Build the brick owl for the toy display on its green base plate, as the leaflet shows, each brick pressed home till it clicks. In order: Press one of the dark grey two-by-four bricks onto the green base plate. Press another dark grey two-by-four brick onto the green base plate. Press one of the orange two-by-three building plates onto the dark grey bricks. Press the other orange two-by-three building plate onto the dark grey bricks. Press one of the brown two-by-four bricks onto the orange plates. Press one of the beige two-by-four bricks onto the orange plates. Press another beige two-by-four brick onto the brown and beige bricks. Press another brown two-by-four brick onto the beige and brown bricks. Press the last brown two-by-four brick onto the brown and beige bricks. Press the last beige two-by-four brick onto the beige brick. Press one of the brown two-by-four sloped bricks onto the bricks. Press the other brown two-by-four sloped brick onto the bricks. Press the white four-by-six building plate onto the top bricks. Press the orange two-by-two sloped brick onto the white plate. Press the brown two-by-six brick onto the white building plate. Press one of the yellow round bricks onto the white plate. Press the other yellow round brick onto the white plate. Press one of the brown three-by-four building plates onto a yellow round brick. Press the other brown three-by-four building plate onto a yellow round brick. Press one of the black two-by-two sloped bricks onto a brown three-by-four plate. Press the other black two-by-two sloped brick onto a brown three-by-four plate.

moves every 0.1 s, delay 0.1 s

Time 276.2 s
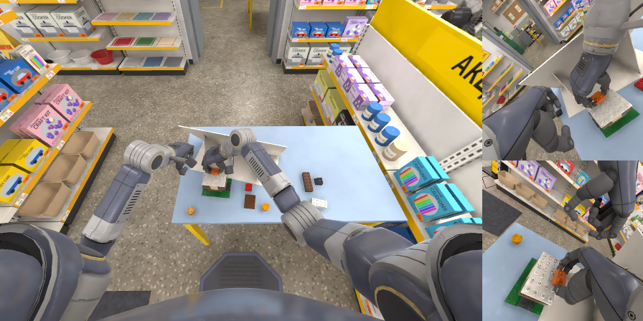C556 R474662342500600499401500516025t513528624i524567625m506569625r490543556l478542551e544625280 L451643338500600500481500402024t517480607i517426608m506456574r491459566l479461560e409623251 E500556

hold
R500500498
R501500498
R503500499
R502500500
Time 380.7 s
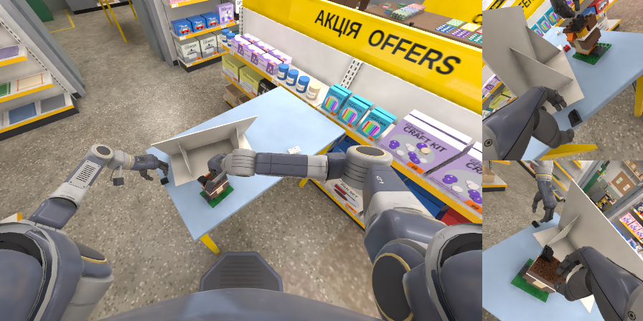C556 R480654330500600500430500571012t515533624i523560625m506561625r490540566l479540559e577596305 L407675344500600500413500451046t515484624i523422625m506423625r490460566l479461560e391603261 E500556

R501506499
R501505499
R502506498
R502509498
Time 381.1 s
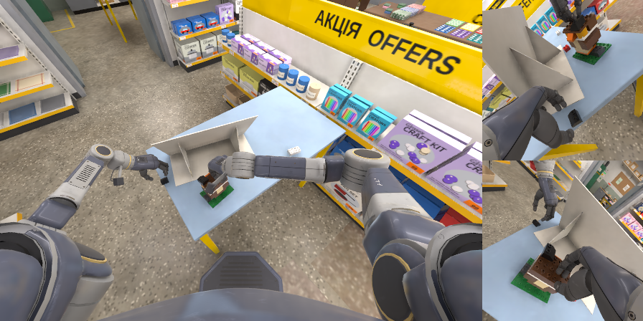C556 R480656331499600500430499571011t515533624i523559625m506560625r490540566l479540559e577597305 L407675344500600500413500451046t515484624i523422625m506423625r490460566l479461560e391603261 E500556

R502511498i501503501m500502501
R502513497499500498500i501504502
R503514497m500504502
Ri501506503
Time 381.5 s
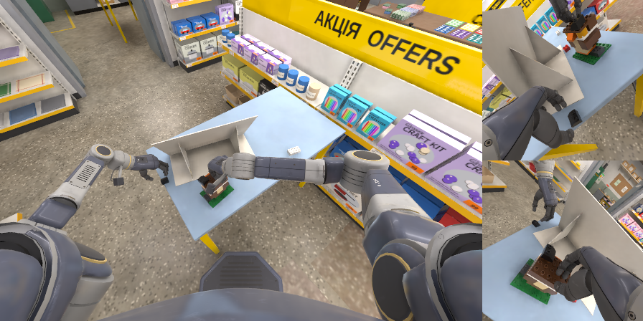C556 R479657331499600501430498571009t515533624i523557624m506558624r490540566l479540559e577597305 L407675344500600500413500451046t515484624i523422625m506423625r490460566l479461560e391603262 E500556

Ri502507503m501505503
Ri502508503m501506503
Ri502509504
Ri502510504m501507504
R503511497i502511504
R503508497i502512503m500507503
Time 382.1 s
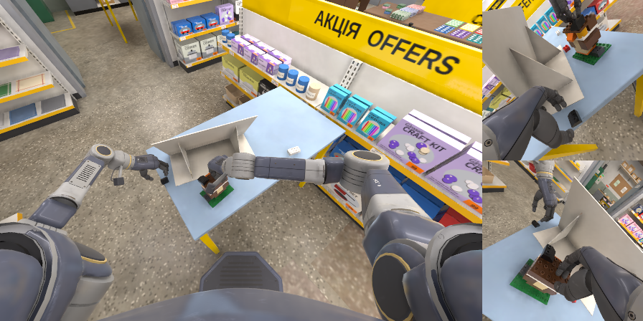C556 R479656331499600501430498571011t515533625i523558625m507560625r490540566l479540559e577597305 L407675345500600500413500451046t515484624i523422625m506423625r490460566l479461560e390603262 E500556

R502505498
R502501499499500499500i502511502e499496503
R501500499m500505502
R501498499t500497500i501511501m500507501
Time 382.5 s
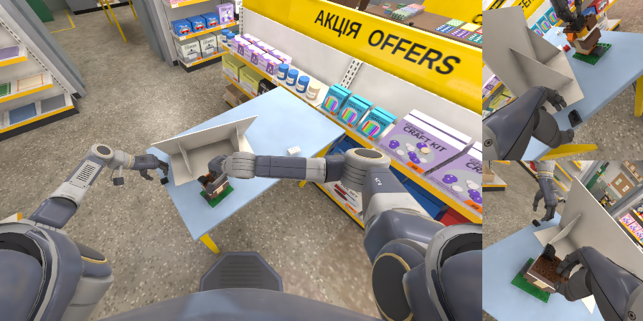C556 R480655331500600500430499571017t515533625i525568627m506563626r490540566l479540559e577596305 L407675344500600500413500451046t515484624i523422625m506423625r490460566l479461560e391603261 E500556

R501491499t500488500i499507499m500517501
R500485499t500484500i500513498m500521499
R496483498500499500500i499506498m500509498
R490484497500498500500m500500499
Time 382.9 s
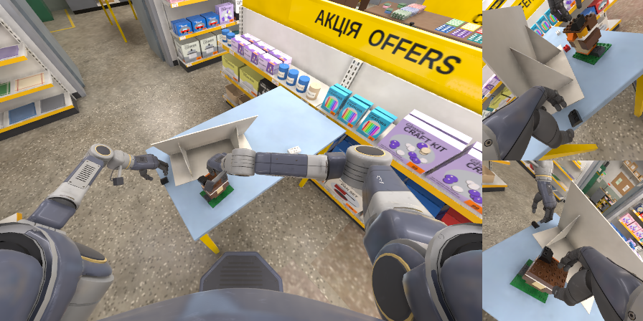C556 R479651330500600500430500571044t515520625i525578626m506581626r490540566l479540559e577594306 L407675344500600500413500451046t515484624i523422625m506423625r490460566l479461560e390603261 E500556

R483490497500496500500i499499500
R479497497500495500500i500499500m500497500e481493509
R478499497500495500500i500499500
R478499497500495500500
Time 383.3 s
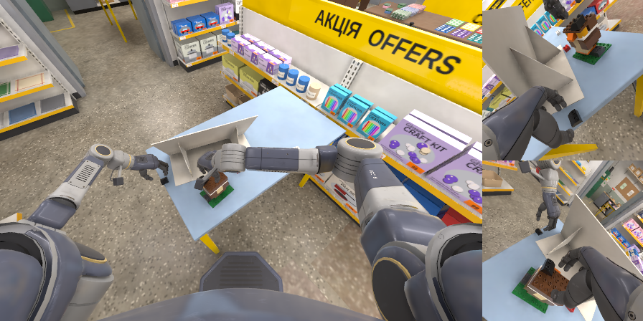C556 R471648329500600500425500566046t515516625i524578625m506578626r490540566l479540559e571592309 L407675344500600500413500451046t515484624i523422625m506423625r490460566l479461560e391603261 E500556

R481500497500496500500
R486500497501497500500
R492499498
R498499499500499501500
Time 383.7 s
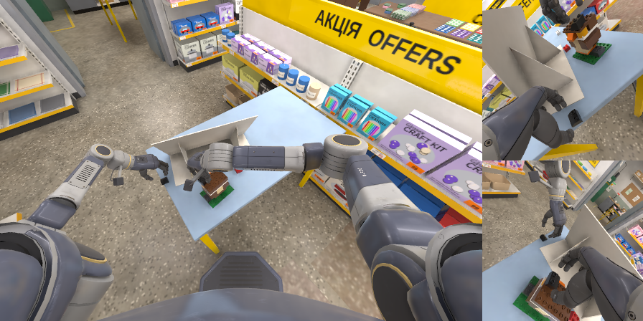C556 R463648328501600500422500562046t515516625i524578625m506577626r490540566l479540559e564591311 L408675344500600500413500451046t515484624i523422625m506423625r490460566l479461560e391603260 E500556

hold
hold
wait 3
R501500498
hold
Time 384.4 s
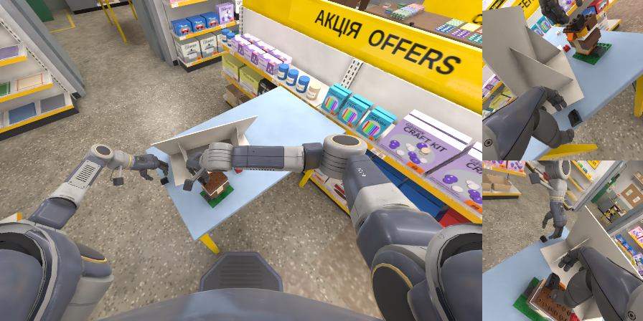C556 R463648328500600500421500562046t515516625i524578625m506577626r490540566l479540559e563591311 L408675344500600500413500451046t515484624i523422625m506423625r490460566l479461560e391603260 E500556

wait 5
R502503499500499500500
R502508498500498500500
R502510498
R501511499
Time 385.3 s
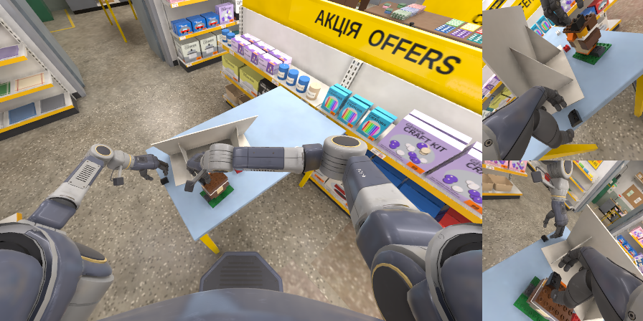C556 R463651328500600500420500560046t515516625i524578625m506577626r490540566l479540559e564592310 L408675344500600500413500451046t515484624i523422625m506423625r490460566l479461560e391603261 E500556

R501510499500499500500e498502499
R501507499t500504500i500496500m500495500e499499500
R501503499t500505500i500495500m500494500
Rt500505500i500495500m500494500
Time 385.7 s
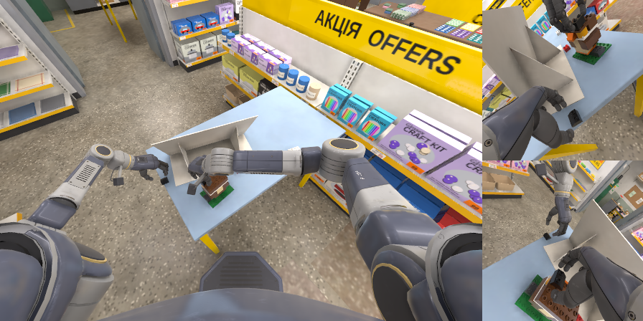C556 R464655328500600500420500560042t515518625i524576625m506575626r490540566l479540559e563593310 L408675344500600500413500451046t515484624i523422625m506423625r490460566l479461560e391603261 E500556

Rt500504500i500495500m500494500
Rt500504500i500495500m500494500
Rt500504500i500495500m500494500
Rt500505500i500495500m500494500
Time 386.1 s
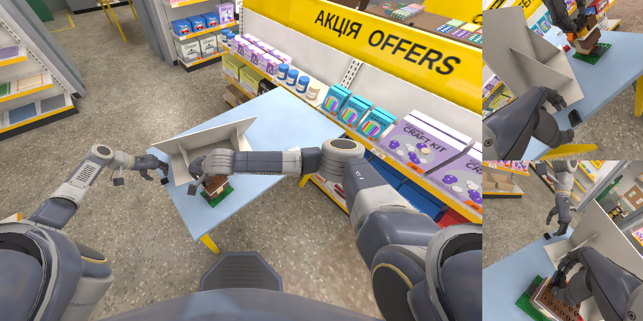C556 R463655328500600500420500560031t515522625i524570625m506568626r490540566l479540559e563593310 L408675344500600500413500451046t515484624i523422625m506423625r490460566l479461560e391603261 E500556

Rt499500500i500495500m500499499
R501500499500501500500t500505499i500499500m500497499r500500499
Rt501512497i499497499m500495498r500500498l500500498
Rt502519495i499495498m500492497r500500497
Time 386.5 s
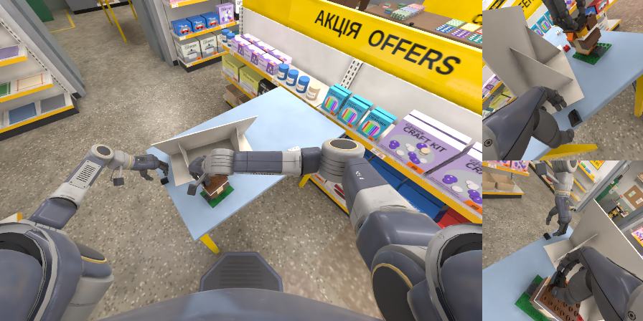C556 R463655328500600500420500560029t515523625i524567626m506566626r490540566l479540559e563593310 L408675344500600500413500451046t515484624i523422625m506423625r490460566l479461560e391603261 E500556

R501499499t502523493i498490497m499489495r500500497l500500497
R501498499t503532488i498484495m499483493r500500497
R501496499501501501500t504535486i498483494m499482492r500500497l501500498
R502496500501505501500t504535486i498482494m499481492r500500497l501501498
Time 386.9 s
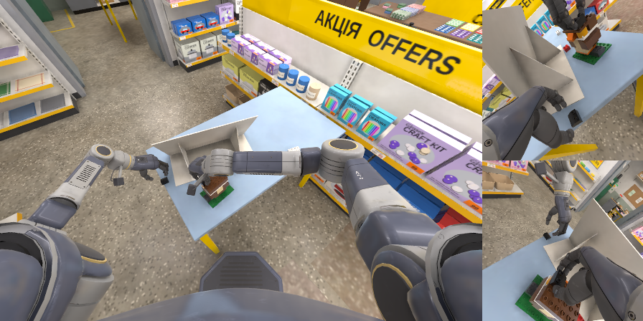C556 R463655328500600500420500560026t515525624i523567625m506566625r490540563l479540556e563593310 L408675344500600500413500451046t515484624i523422625m506423625r490460566l479461560e391603261 E500556

R503498500500509500500r500500497l501501498
R502501499500507500500r500500497l500500498
R501503499500503500500t503535486l500500498
R501503499r500501498l500500498
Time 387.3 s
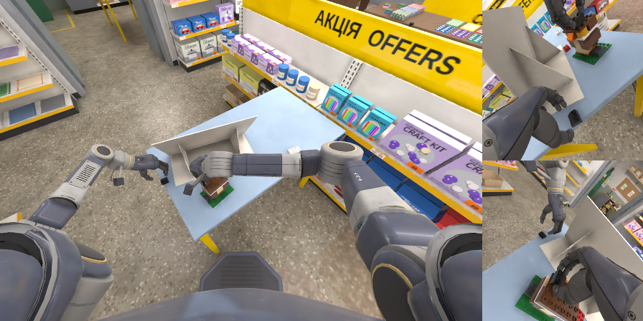C556 R464654328500600500426500568025t516526624i524567625m506565626r490540559l479540554e563595309 L408675344500600500413500451046t515484624i523422625m506423625r490460566l479461560e391603261 E500556

R501503499
R501501498
R501501497r499501499l500501499
R502501499
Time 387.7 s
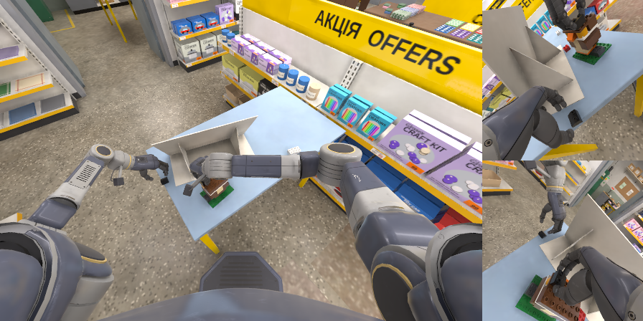C556 R464655328500600500427499568025t515526624i524567625m506566626r491541557l479540552e562596309 L407675344500600500413500451046t515484624i523422625m506423625r490460566l479461560e391603261 E500556

hold
R501500501r500501499
R500501500
R500502499
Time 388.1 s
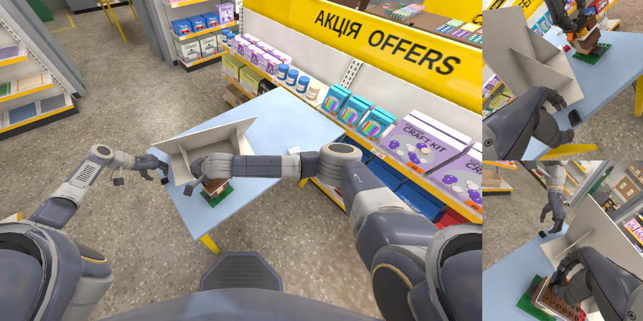C556 R464655329500600500427500568025t515526624i524566625m506566626r490542556l478541551e562596309 L408675344500600500413500451046t515484624i523422625m506423625r490460566l479461560e391603261 E500556

R501504499
R502506499
R502507499
R502508499
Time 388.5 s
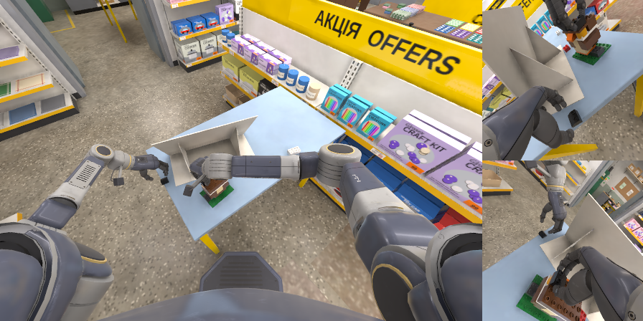C556 R464656329499600500427499568025t515526624i524566625m506565625r490542556l478541551e562597309 L407675344500600500413500451046t515484624i523422625m506423625r490460566l479461560e391603261 E500556

R503508498
R503509498499500499500
hold
hold
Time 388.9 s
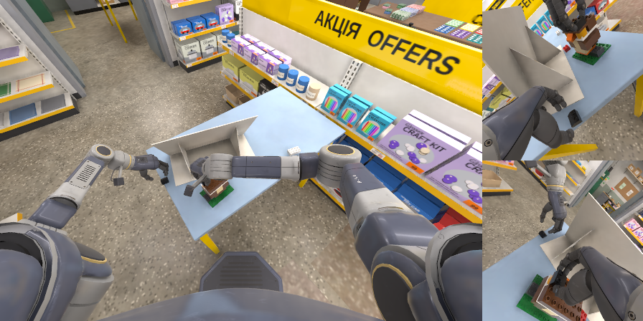C556 R464656329499600500427500568025t515526624i524567625m506566625r490542556l478541551e562597309 L407676344500600500413500451046t515484624i523422625m506423625r490460566l479461560e391603261 E500556

R503510498
R503512498
hold
hold
R502509498e499500501
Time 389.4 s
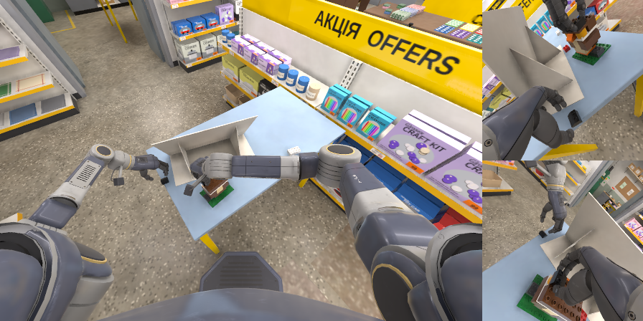C556 R464656329499600500427500568025t515526624i524567625m506566625r490542556l478541551e562597309 L407675344500600500413500451046t515484624i523422625m506423625r490460566l479461560e391603262 E500556

R502505499t503528491i498487496m500486494r500501500
R501502499t501510498i499495499m500495498
R501499499501500500500t500499500i500501500m500501500r500499500
Rt500498499i500502500m499502500r500499500
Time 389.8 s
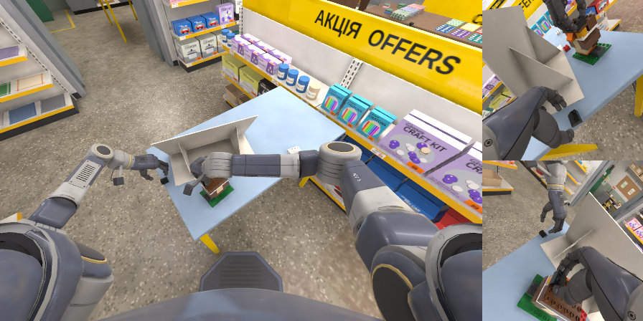C556 R464656329500600500427500568027t515524624i523567625m506566625r490543556l478541551e562595309 L408675344500600500413500451046t515484624i523422625m506423625r490460566l479461560e391603261 E500556

R501499499t500498499i500504500m500503500
R501498499t500497500i500504500m500504500
R501497499t500493500i500508500m500508500r500500503l500500503
R501491499t500495501i500505500m500507500r500499504l500499503
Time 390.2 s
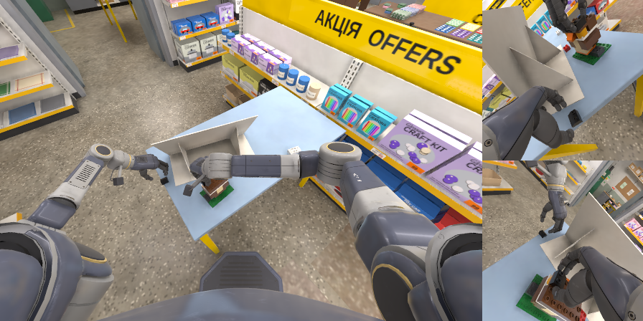C556 R464655328500600500426500568034t515521624i523571625m506570626r490542556l478541551e562595309 L408675344500600500413500451046t515484624i523422625m506423625r490460566l479461560e391603261 E500556

R500486499t500498500r500499507l500499504
R497486502l500498504
R493489506t500501500r500500504l500500503
R491494509l500500502
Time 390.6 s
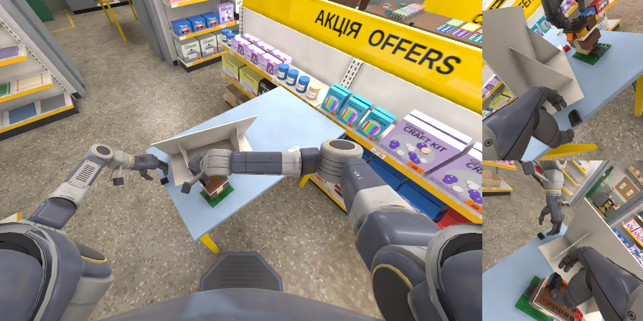C556 R463650330500600500427500568043t515518624i523576625m506576626r490541563l478540556e561593310 L407675344500600500413500451046t515484624i523422625m506423625r490460566l479461560e391603261 E500556

R490498509r500500502l501500502
R494501505
R499502500
R502503499l500499501
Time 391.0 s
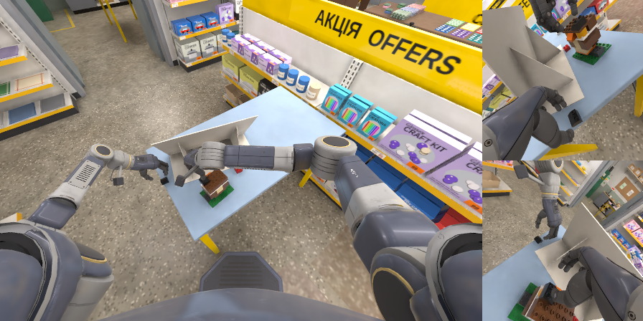C556 R459650333500600500426500568043t515518624i523576625m506576626r490541566l479540559e558592311 L408675344500600500413500451046t515484624i523422625m506423625r490460566l479461560e391603260 E500556

R502505499
R502505499l500500501
R501506498e499499500
R502508498
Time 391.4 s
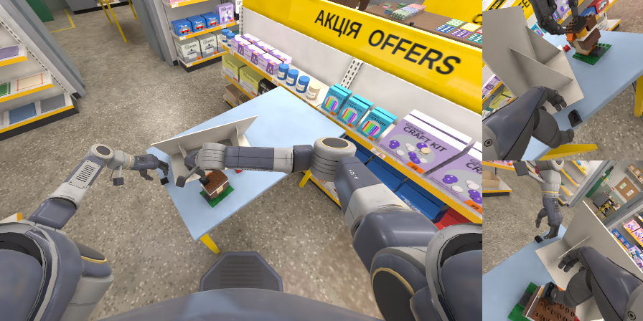C556 R459651333500600500426500568043t515518624i523576625m506576626r490541566l479539559e558593311 L407675344500600500413500451046t515484624i523422625m506423625r490460566l479461560e391603261 E500556

R502509499
R502510499
R502511499500500500500
R503511498
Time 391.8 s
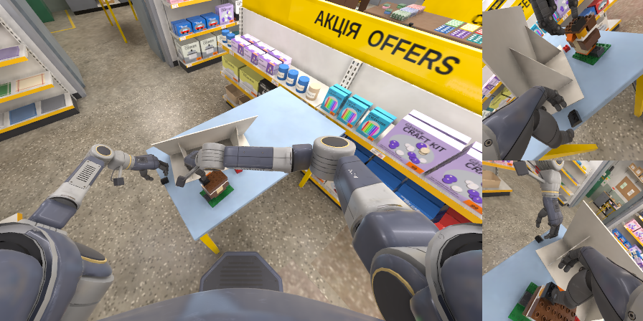C556 R459652333500600500426500568043t514518624i523576625m506576626r490541566l479539560e557592312 L407675344500600500413500451046t515484624i523422625m506423625r490460566l479461560e391603261 E500556

Rt502500501
hold
hold
R502508499 L505506500
R502505499t502499502 L509514500500501501500e504503505
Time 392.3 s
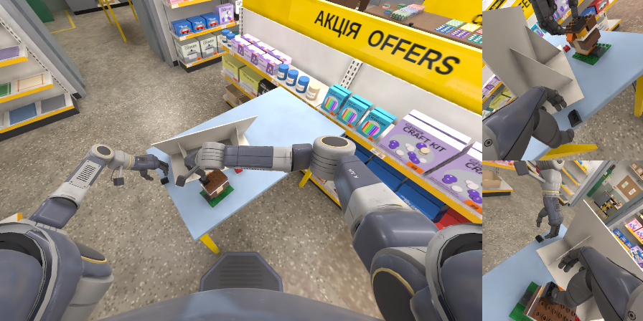C556 R459652333501600499426501568042t514519624i523576625m506576626r490541566l479539560e557592312 L407676344500600500413500451046t515484624i523422625m506423625r490460566l479461560e391604262 E500556

R501502499 L509519500e505504506
R501500499t502497501i500502500m501502500 L506520500500501500500
R501499498t502496500 L503516499
R501499498 L501510499500499500500t500496500i500504500m500504500
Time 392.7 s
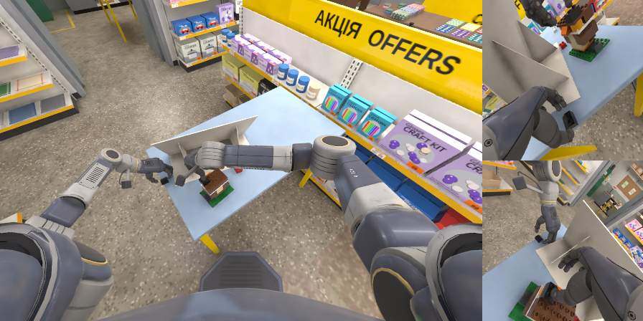C556 R459651333501600499426501568044t516517625i523576625m506577626r490541566l479539560e558592311 L411684344500600500412500452046t515484624i523422625m506423625r490460566l479461560e394606264 E500556

R501497498t500497500 L501505498t500495500m500505500
R501494498t499500499 L501501499501501500500t500495500i500504500m500505500
R501486499t498501499 Lt500496500i500504500m500505500
R501480500 Lt500496500i500504500m500505500
